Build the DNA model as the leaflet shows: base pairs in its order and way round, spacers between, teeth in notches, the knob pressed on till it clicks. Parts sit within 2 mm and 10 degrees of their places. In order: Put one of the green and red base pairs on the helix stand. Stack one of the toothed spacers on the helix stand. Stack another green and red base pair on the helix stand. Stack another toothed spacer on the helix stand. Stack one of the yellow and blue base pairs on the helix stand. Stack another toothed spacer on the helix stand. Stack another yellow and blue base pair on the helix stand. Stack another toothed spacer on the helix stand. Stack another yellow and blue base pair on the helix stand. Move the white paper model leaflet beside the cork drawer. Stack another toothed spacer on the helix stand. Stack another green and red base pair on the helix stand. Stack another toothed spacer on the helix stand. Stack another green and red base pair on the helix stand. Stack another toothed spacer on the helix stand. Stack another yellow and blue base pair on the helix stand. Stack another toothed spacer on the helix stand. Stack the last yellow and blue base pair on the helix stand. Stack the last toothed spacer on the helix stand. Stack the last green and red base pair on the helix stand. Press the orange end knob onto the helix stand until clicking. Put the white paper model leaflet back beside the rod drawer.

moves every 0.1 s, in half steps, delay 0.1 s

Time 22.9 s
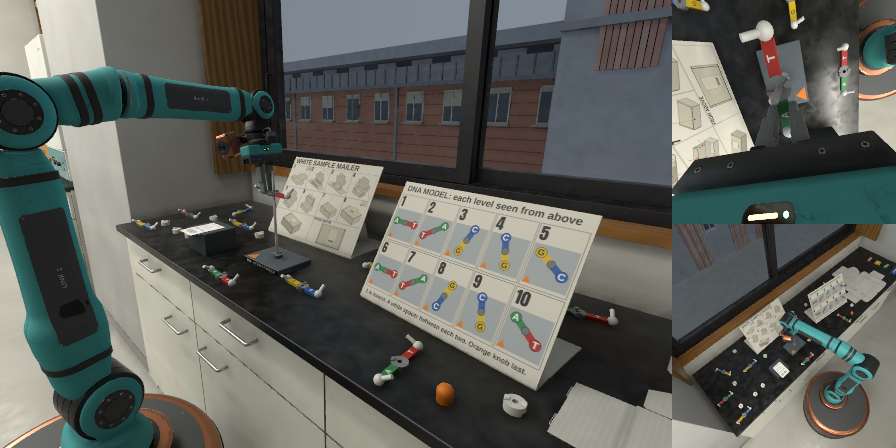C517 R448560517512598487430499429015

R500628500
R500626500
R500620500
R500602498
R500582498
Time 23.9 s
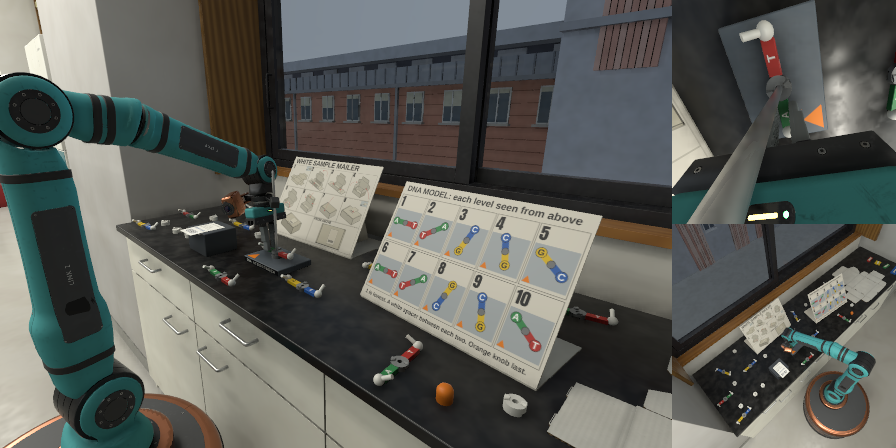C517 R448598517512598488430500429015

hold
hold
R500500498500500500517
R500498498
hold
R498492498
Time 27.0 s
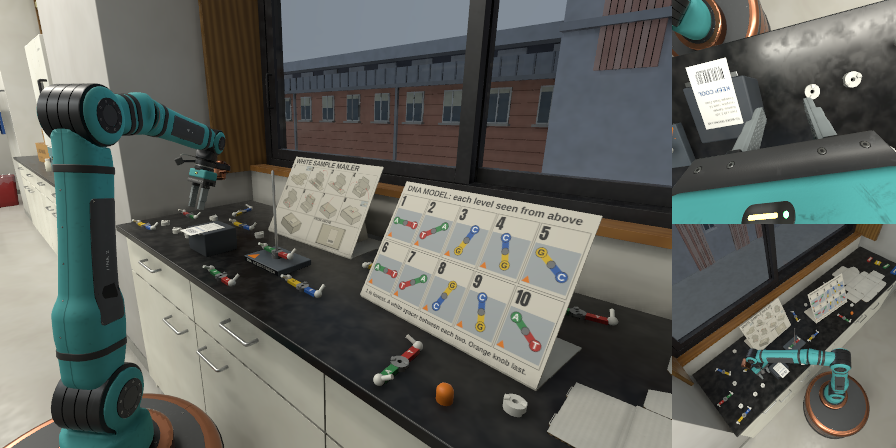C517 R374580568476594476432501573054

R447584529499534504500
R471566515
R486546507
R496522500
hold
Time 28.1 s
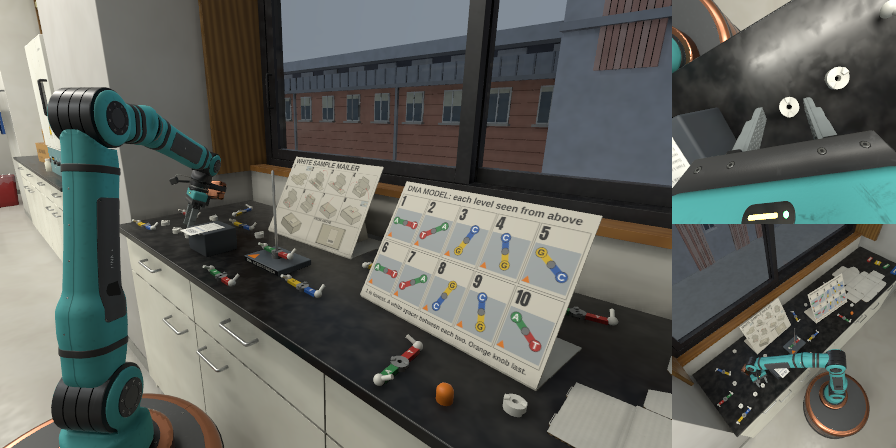C517 R364597574470593481447500585054

R500542506500490500500
R500534500
R499520498500498500469
R499508496500500500500
R499500498
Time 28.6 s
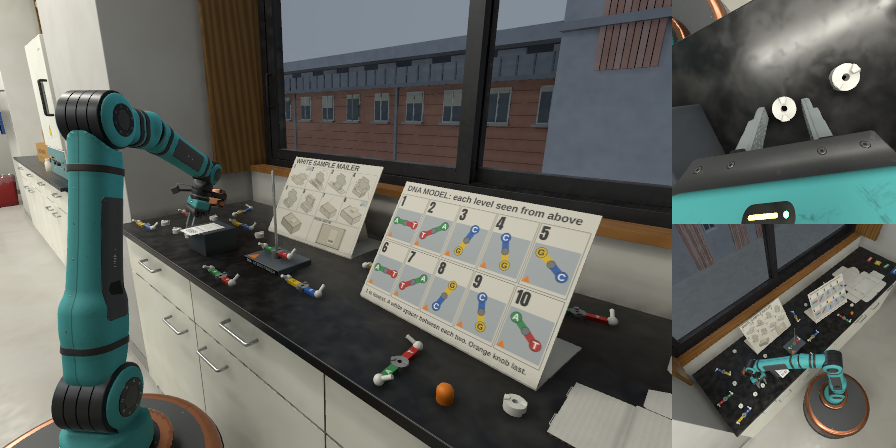C517 R364605575471593479443500582028

R499496498
hold
R499496498500500500493
R499496498500500500504
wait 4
R499484498
R501464496
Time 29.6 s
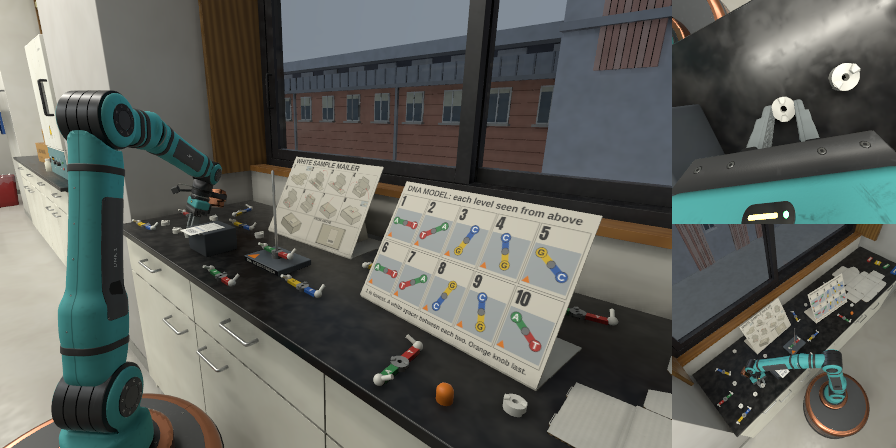C517 R364605575471593479442500582029

R512428490502506499500
R525400479502516499500
R545382464502538499500
R562380452500556500500
R575388442500572500500
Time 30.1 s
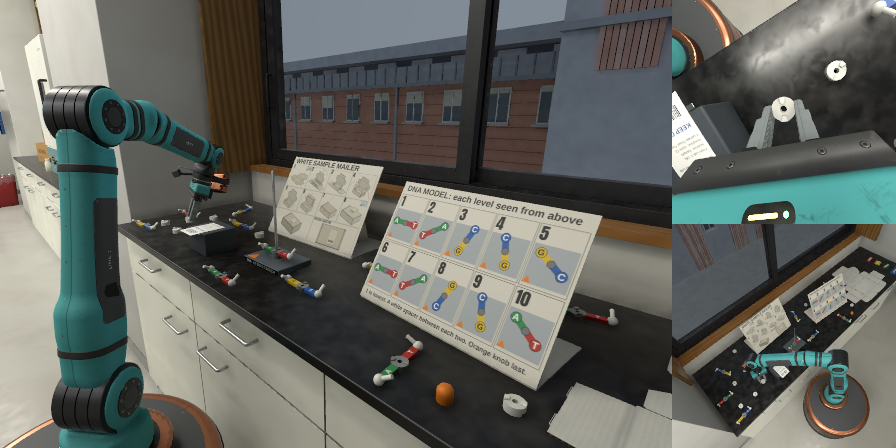C517 R369587572468594484454500589029

R584396437498578501500
R589406432500580500500
R595414428500580500500
R598420426498582499500
R602424425498582499500
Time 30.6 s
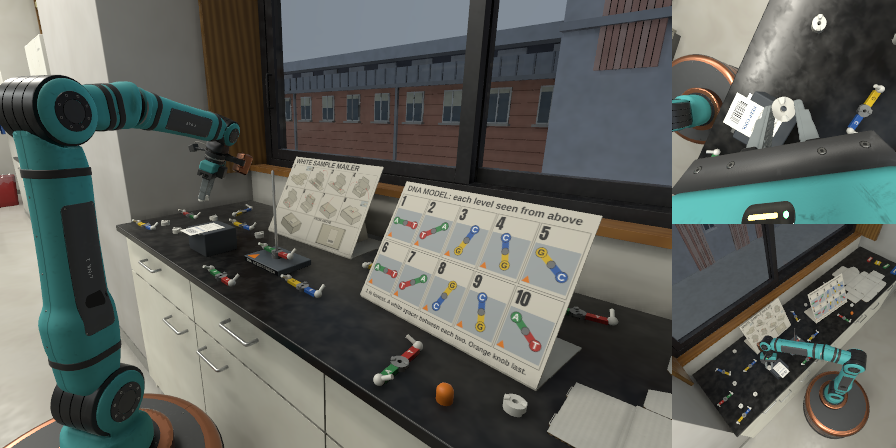C517 R388566558464593505512500599029

R604428425499582497500
R604432423501580498500
R605434423500582498500
R606436421498582498500
R608438423498582498500
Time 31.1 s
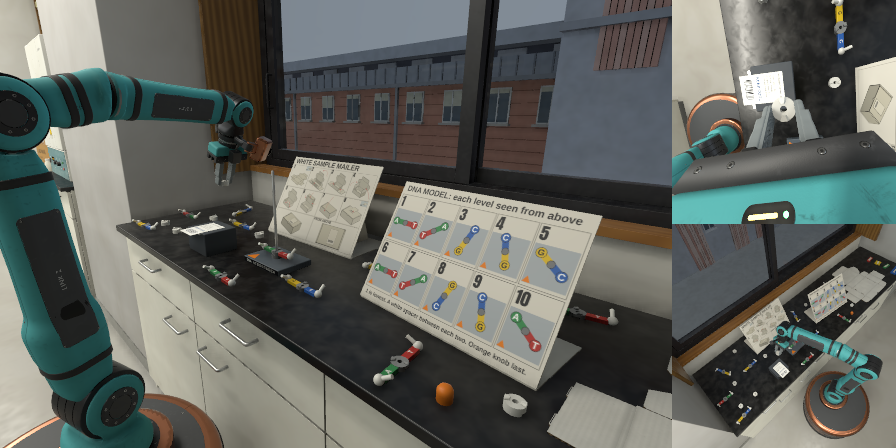C517 R411551541473593525568500573029

R607440421498582498500
R608442423499582498500
R607442421499580498500
R609446422499574498500
R605450424499564498500
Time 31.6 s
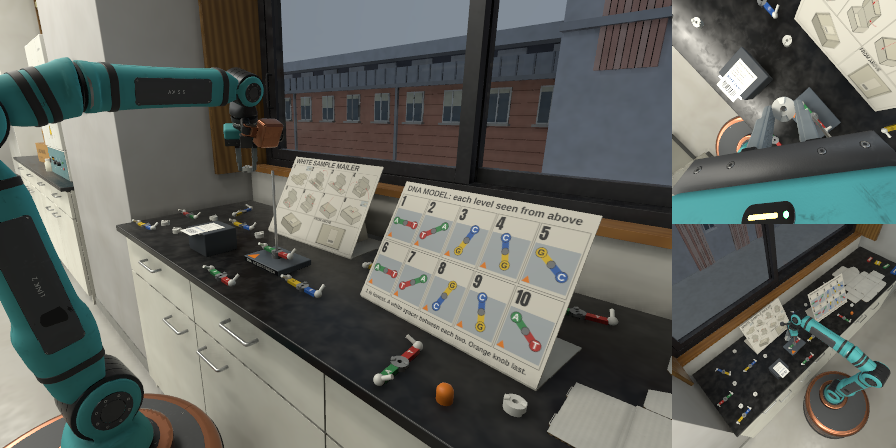C517 R437536523494593536599501514029

R595464434499544499500
R577476445498526499500
R551496463498512499500
R529506479
R511510490
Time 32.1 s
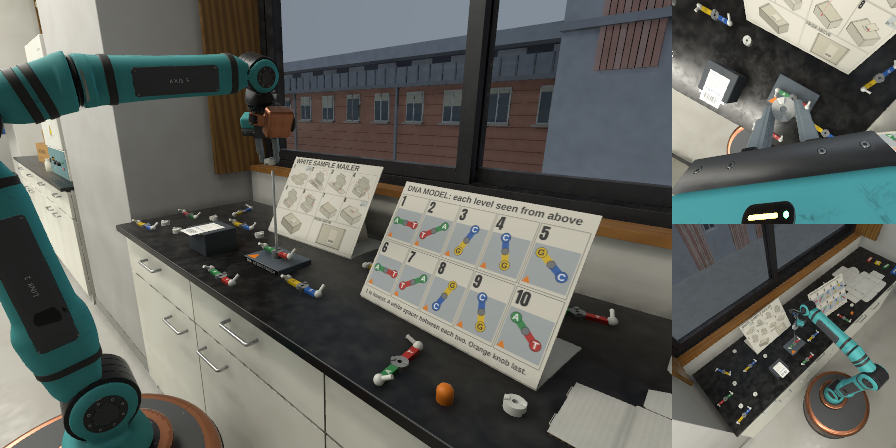C517 R452532512502593536600501492029

hold
hold
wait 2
R499504502
R501514503
R501524503
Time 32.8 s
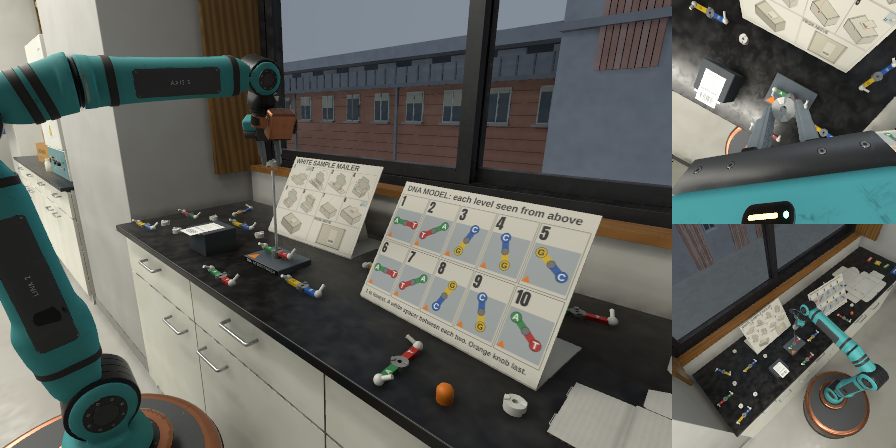C517 R453533511502593536600500492029

R500532500
R498548499
R498570499
R500596500
R500612500
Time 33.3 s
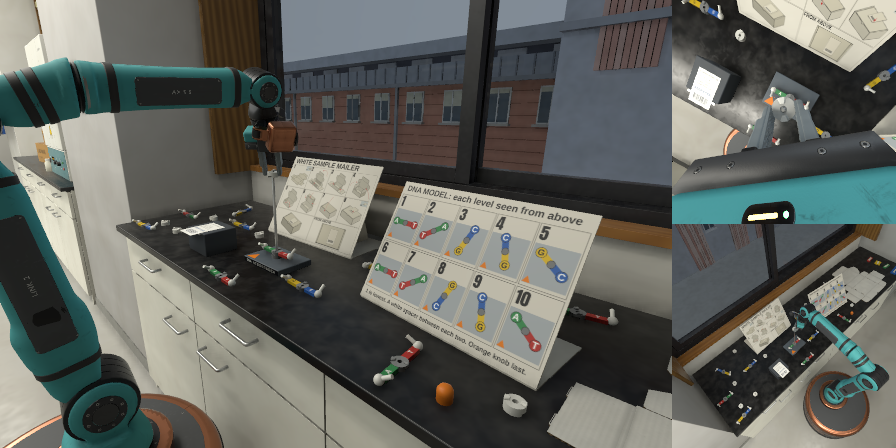C517 R453542512502593536600501493029

R500622500
R500626500
R500626500
R500624500
R500620500
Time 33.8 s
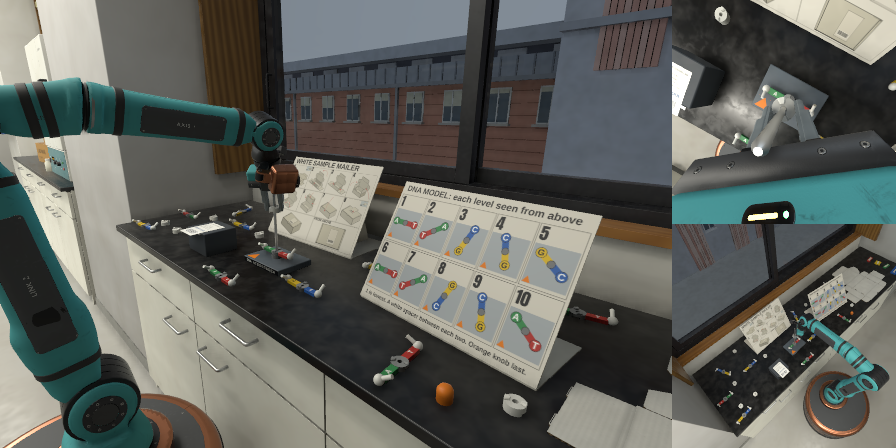C517 R453568512502593536600501493029

R501608498
R500590500
R500568500
R500544500
R500526500
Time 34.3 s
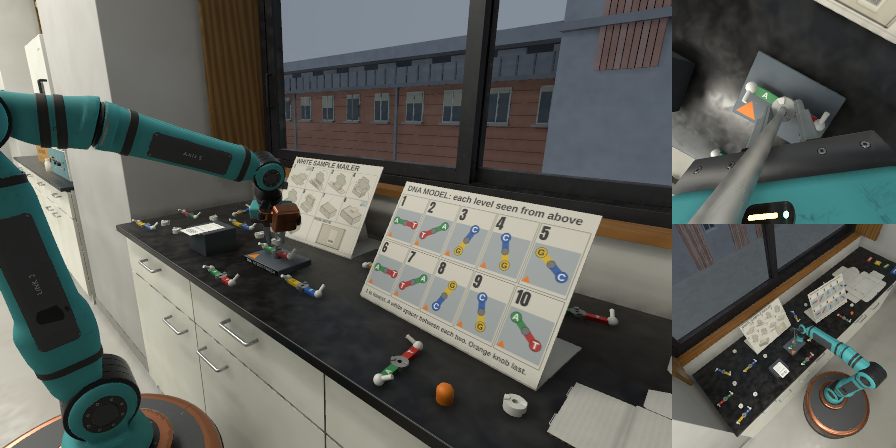C517 R453591512502593536600501493029

R500512500
hold
hold
hold
R500498500499500497517
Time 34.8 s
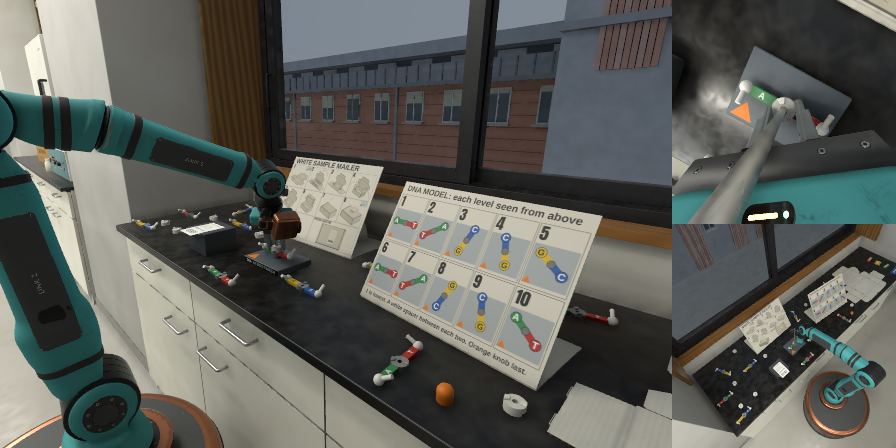C517 R453595512502593536600501493029

R500496500
hold
R499492497
R499482497
R498466499
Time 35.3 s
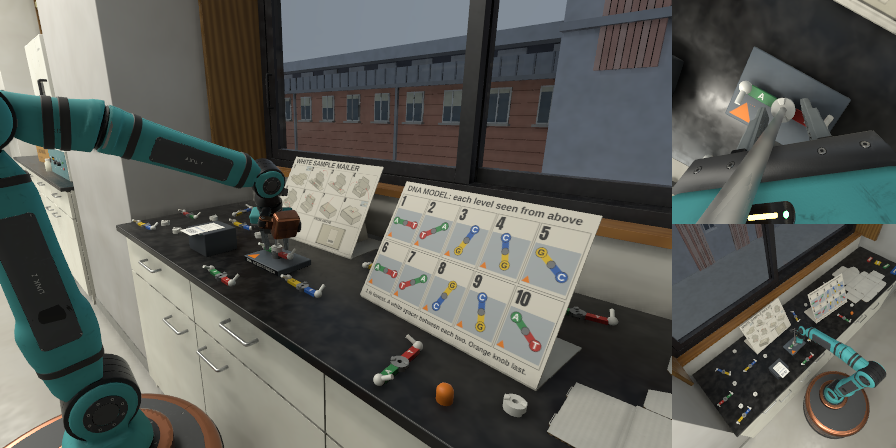C517 R453595512503593536600499493046

R498430499
R498398499
R498366499
R498354496
R497358479
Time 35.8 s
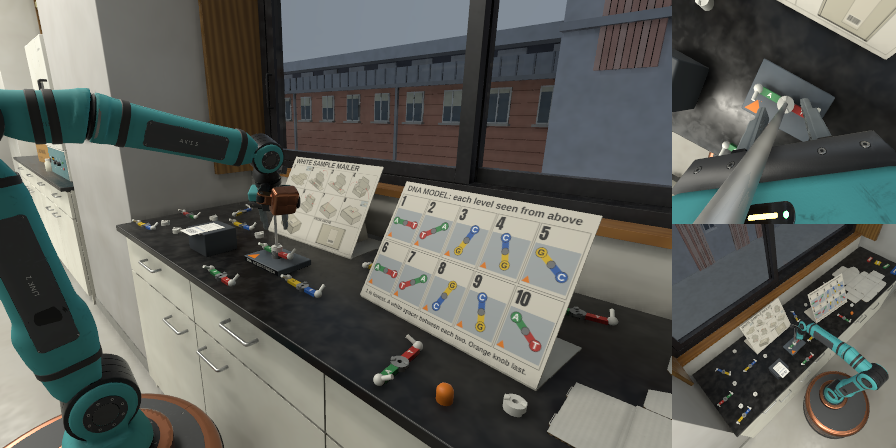C517 R453572512503593536600499492046

R495370455502498501500
R492390422499490502500
R494410397499478502500
R505442382497460501500
R522468376496446499500
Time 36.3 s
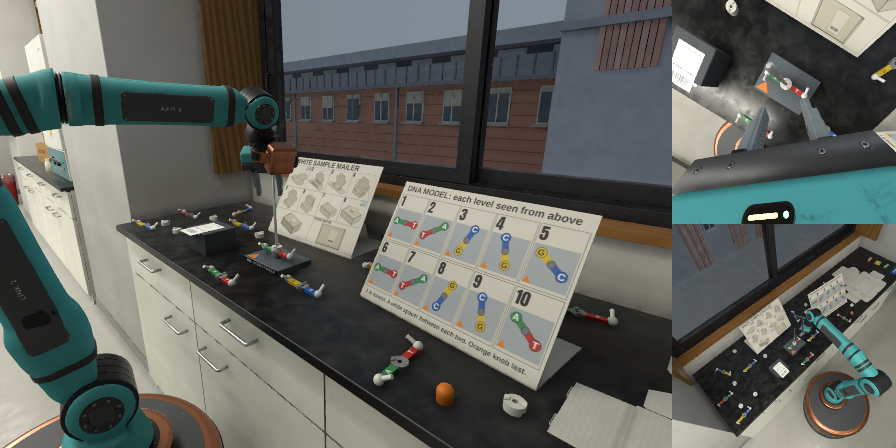C517 R453550498500593535600500500046

R542498375493432499500
R560516375493424499500
R573532378493418498500
R579540381493418497492
R583548386493418494500
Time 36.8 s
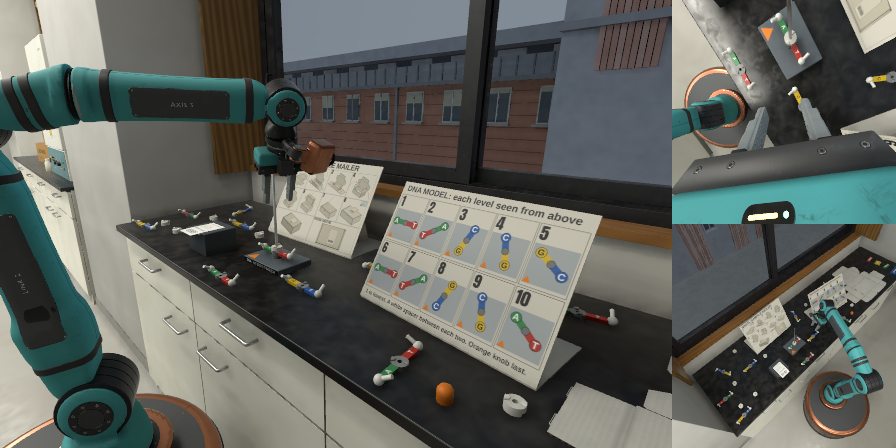C517 R465552469483595526583499556042

R585550390492418494500
R587554392493416495500
R589556395494416494500
R590558396497418493500
R589558399496418493500
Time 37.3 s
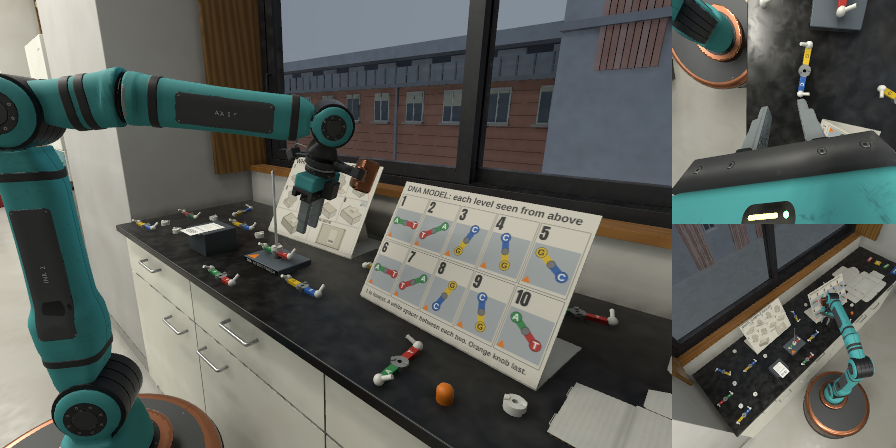C517 R483562448476596511540499592038

R589560400496418494500
R591562401497416493500
R591562402498416493500
R591562403501416492500
R590562403500418493500
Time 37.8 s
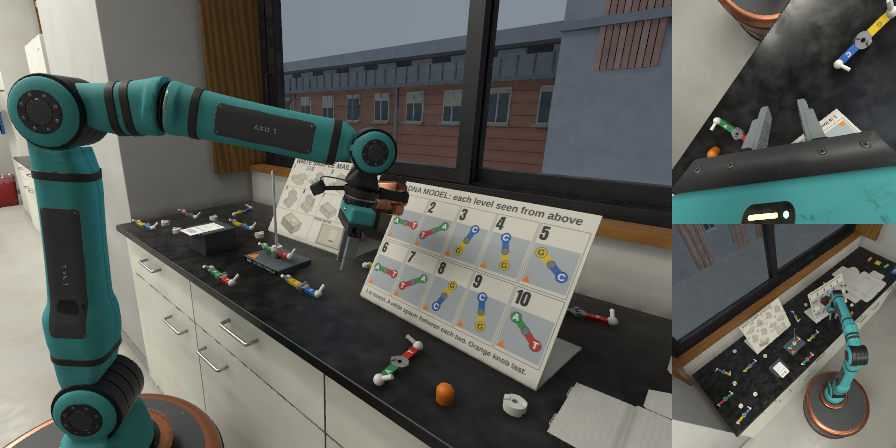C517 R503575426478597496479499598038

R590564401501418493500
R589564403502426493500
R587564406501436494500
R577558417500456496500
R561550434500474498500
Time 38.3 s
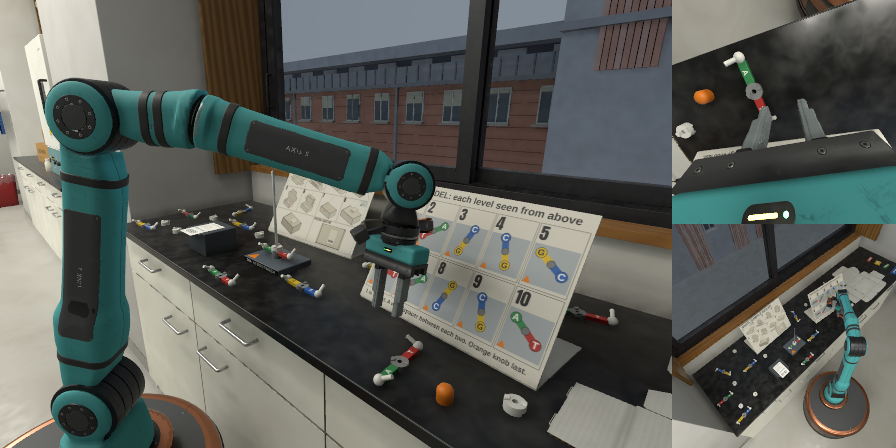C517 R522589406487598488431500572038

R540538456
R523526475
R509514490
R501506496498498499500
hold
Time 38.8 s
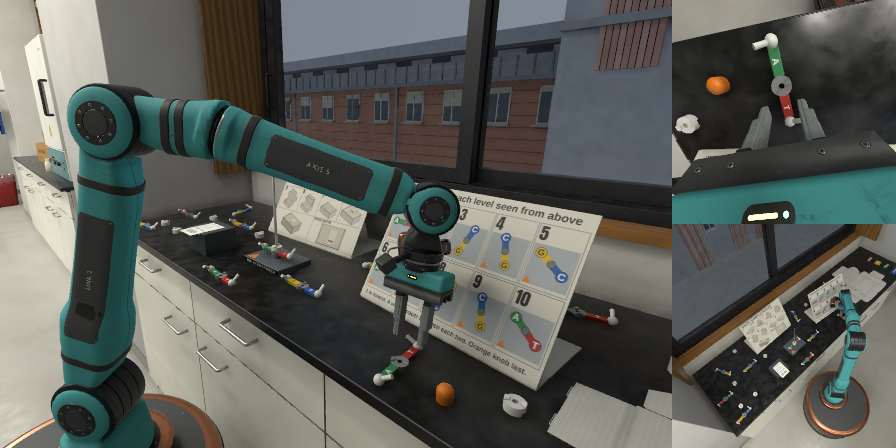C517 R530596398488599488426500567038

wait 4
R498496501
R497496503
hold
hold
hold
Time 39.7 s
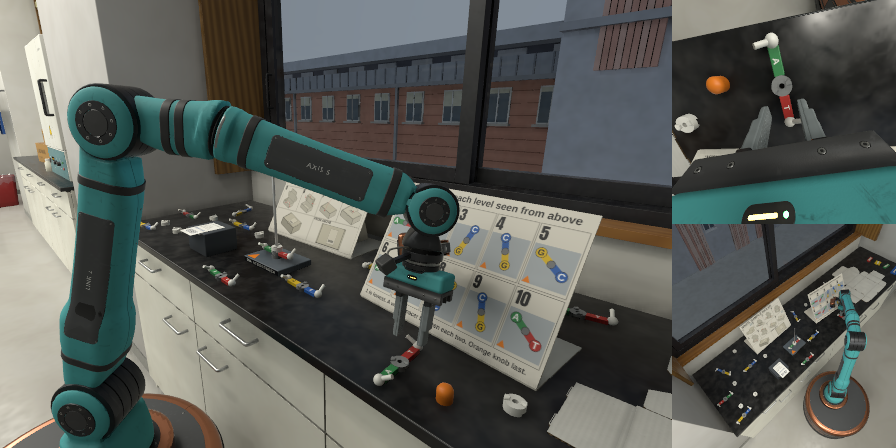C517 R530596398488598487425500566038

R498510501
R499524504
R498540506
R498542506
R497534503501502498500
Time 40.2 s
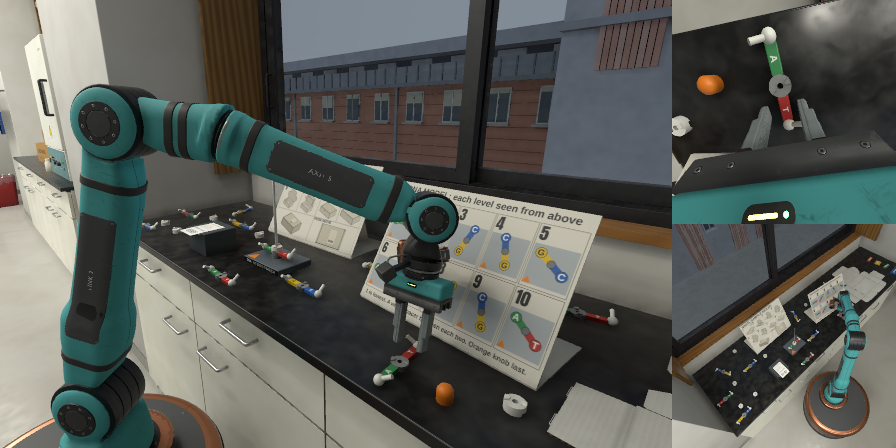C517 R530602399488598487425500566038

R498520501501502498472
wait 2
R498496499
hold
R498496499500500500494
hold
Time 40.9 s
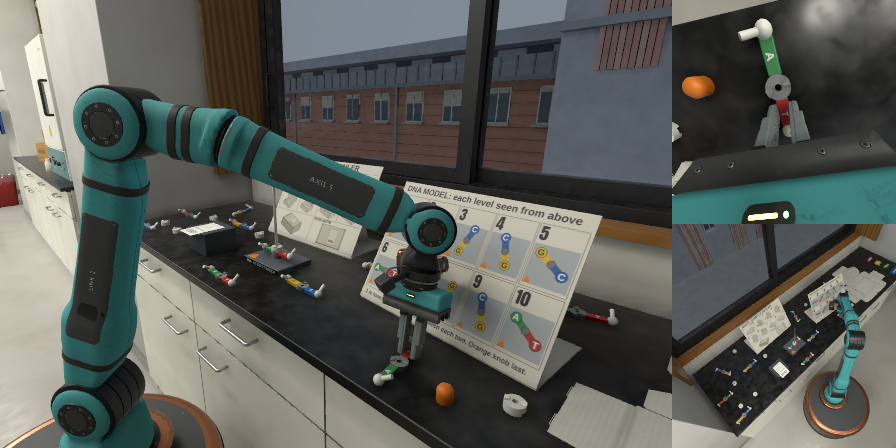C517 R530605399489599487426500567015

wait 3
R495482503
R492464508
R478436527500498500500
R461418551500494500500
R441408579500482500500
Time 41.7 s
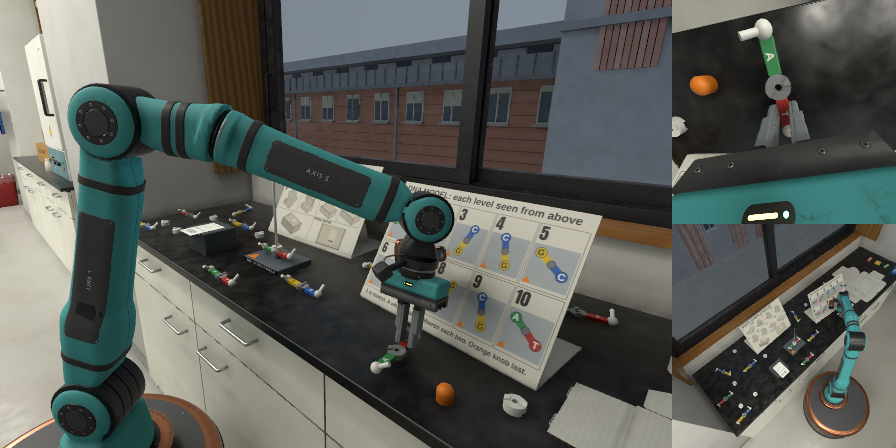C517 R527597403489599487425500566015

R426406597500466500500
R419410606500448500500
R417414609500434500500
R417420611502428501500
R415422612502424501500
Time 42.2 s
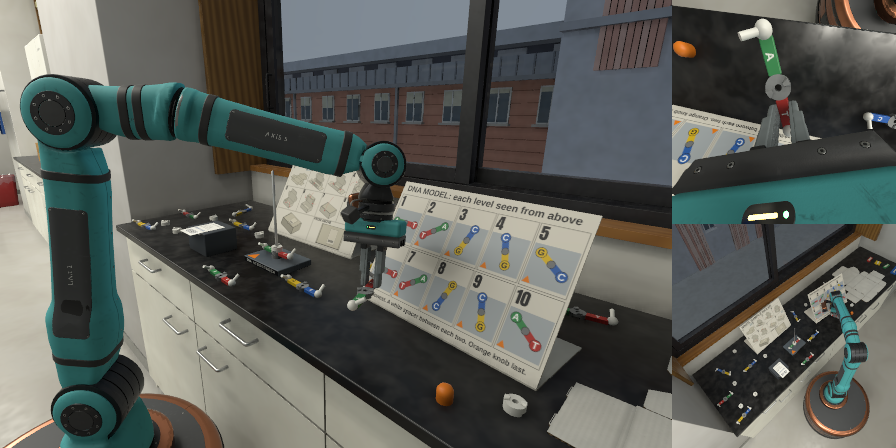C517 R512579423494598483408501538015

R416424615502424501500
R414424615500422503500
R413426616501422502500
R412428616501422502500
R412428618501422502500
